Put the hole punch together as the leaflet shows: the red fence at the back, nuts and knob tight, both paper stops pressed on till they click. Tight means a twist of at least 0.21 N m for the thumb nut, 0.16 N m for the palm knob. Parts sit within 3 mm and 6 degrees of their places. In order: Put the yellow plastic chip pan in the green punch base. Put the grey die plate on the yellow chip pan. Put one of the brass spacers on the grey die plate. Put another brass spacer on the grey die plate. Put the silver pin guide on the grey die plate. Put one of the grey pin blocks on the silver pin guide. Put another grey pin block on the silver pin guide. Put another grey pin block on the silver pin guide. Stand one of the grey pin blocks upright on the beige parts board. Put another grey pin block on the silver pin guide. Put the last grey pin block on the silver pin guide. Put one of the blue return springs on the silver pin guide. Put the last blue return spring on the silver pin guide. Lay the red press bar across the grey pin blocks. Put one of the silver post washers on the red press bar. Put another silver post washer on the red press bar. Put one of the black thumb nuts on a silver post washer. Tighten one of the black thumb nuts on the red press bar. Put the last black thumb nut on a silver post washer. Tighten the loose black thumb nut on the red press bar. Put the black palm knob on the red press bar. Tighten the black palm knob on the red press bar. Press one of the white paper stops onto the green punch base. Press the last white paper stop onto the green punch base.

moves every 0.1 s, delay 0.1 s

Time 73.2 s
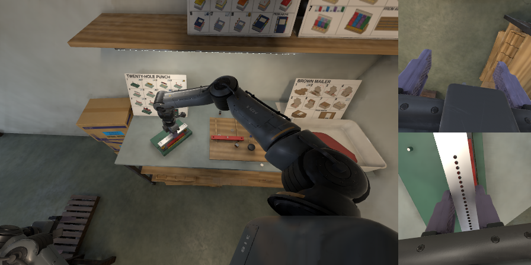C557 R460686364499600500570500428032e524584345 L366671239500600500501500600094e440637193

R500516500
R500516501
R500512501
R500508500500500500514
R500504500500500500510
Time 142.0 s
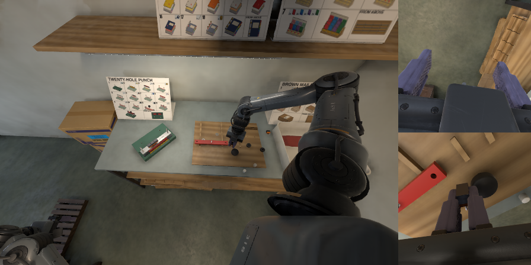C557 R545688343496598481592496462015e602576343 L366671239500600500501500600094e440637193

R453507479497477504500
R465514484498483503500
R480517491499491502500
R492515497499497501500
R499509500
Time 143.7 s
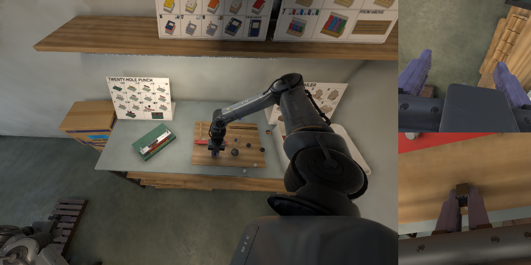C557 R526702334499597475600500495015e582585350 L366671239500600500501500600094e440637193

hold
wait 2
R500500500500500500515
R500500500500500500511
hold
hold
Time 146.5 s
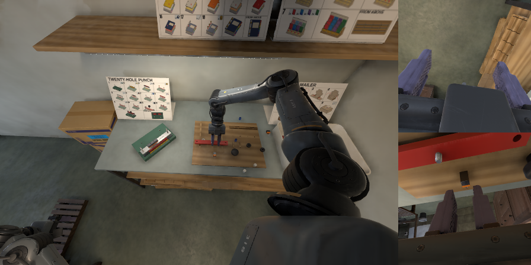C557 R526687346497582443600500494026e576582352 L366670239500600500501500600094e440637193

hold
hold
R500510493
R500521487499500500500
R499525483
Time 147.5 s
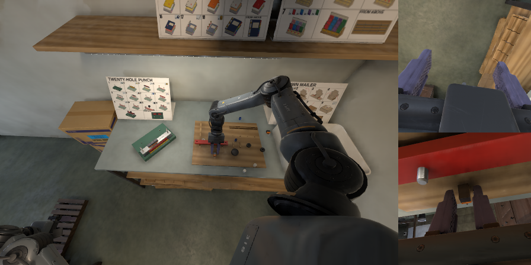C557 R526700337497581442600500495026e574588351 L366670239500600500501500600094e440637193

R500504497
hold
hold
R500500500500500500474
hold
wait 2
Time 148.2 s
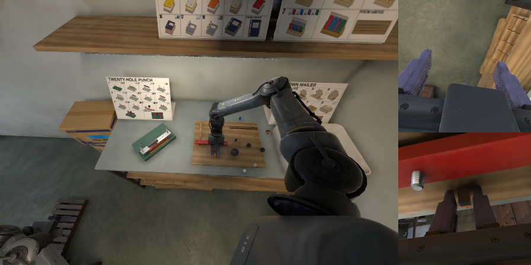C557 R526701336497581442600500495024e574589351 L366671239500600500501500600094e440637193

hold
hold
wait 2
R500495501504500500500
R500488502509500499500
R500480504514500499500
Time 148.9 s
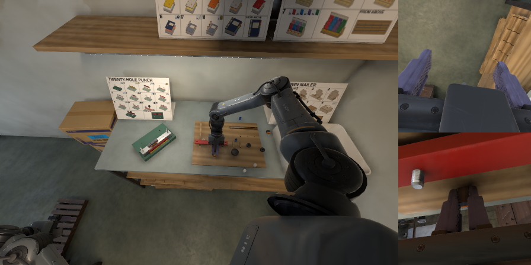C557 R526699337497584446600500495015e577587351 L366670239500600500501500600094e440637193

R501474506517499501500
R506476512517494506500
R511482519516489512500
R516490525513483518500
R519496528511479521500
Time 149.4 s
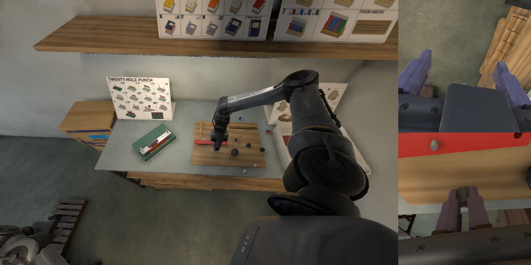C557 R529688343490596473599513508015e597578345 L366670239500600500501500600094e440637193

R520499529511478522500
R520499530512478521500
R521499530514478521500
R520499531515479520500e523495483
R521499530517480519500e519498485
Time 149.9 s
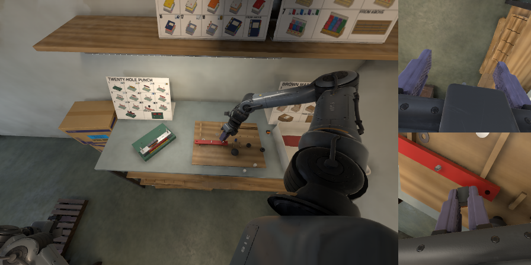C557 R540687360461591485575541552015e613573335 L366670239500600500501500600094e440637193

R521498529518480519500
R519497529519481518500
R519499527519483516500
R517498523517486514500
R514498519515488512500
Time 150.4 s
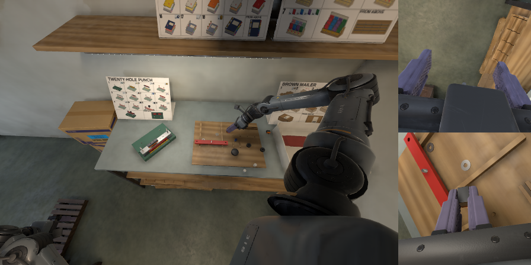C557 R551686375437577496537535586015e618572332 L366670239500600500501500600094e440637193

R512499518514490510500
R511499517513491509500
R512498517513492509500e487507511
R512499518514493509500e479511516
R511501516513493508500e473520518
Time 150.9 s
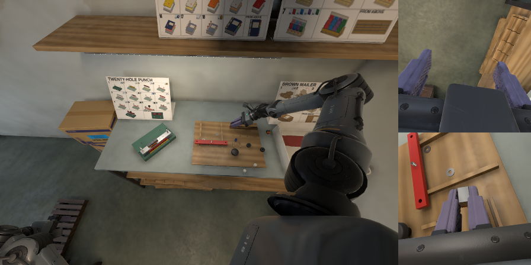C557 R559686385424565502515515598015e611576337 L366670239500600500501500600094e440637193

R508502514512494507500e469529516
R504505509509496505500e473534512
R501510502504498504500e482533503
R499508499e492521500
hold
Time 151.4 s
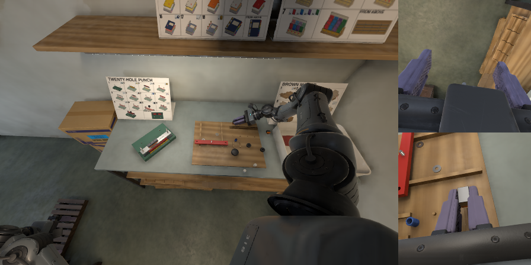C557 R562689389418558504506501600015e600591341 L366670239500600500501500600094e440637193

hold
R500500501
hold
hold
hold
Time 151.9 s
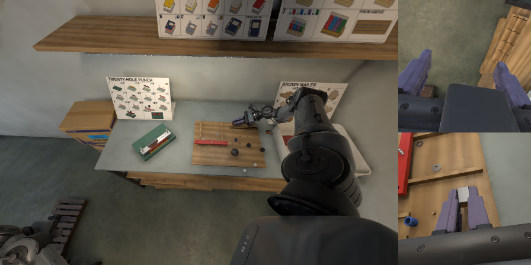C557 R562689390418557505506500600015e600591341 L366670239500600500501500600094e440637193

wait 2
R500502500
R500504500
R500505500501499501500
R500505500e501511496
R500505500
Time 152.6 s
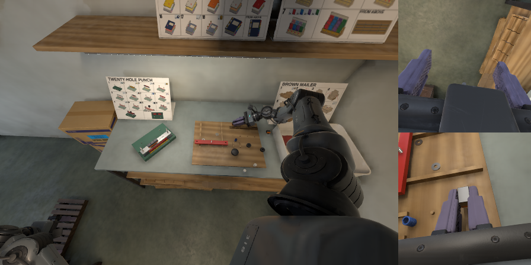C557 R562691390418557505505500600015e599596340 L366670239500600500501500600094e440637193

R501505500
R500505500
R499505500
R500506500
R500506500e502509497
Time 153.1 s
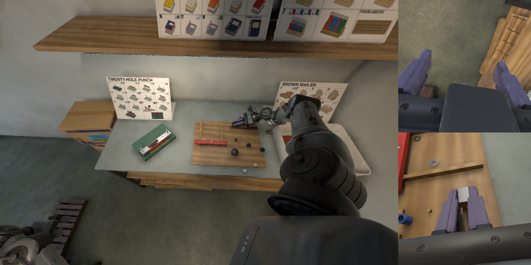C557 R562694390418557505505500600015e599600339 L366670239500600500501500600094e440637193

R500505500e503507497
R501505500e501506497
Re501505498
hold
hold
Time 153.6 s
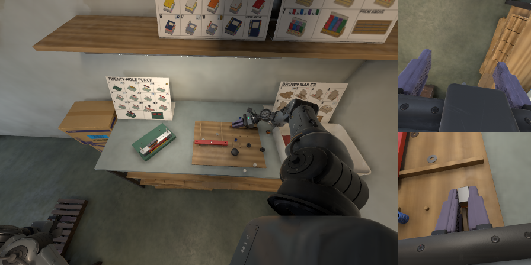C557 R562696389418557505505500600015e599603338 L366670239500600500501500600094e440637193

hold
hold
hold
R499500501
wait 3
R500499500500500500516
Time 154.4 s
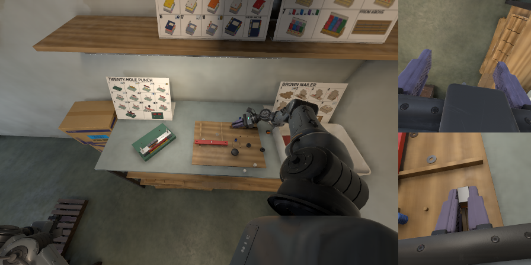C557 R562696390418557505505500600015e599603338 L366671239500600500501500600094e440637193

hold
R500500500
hold
hold
hold
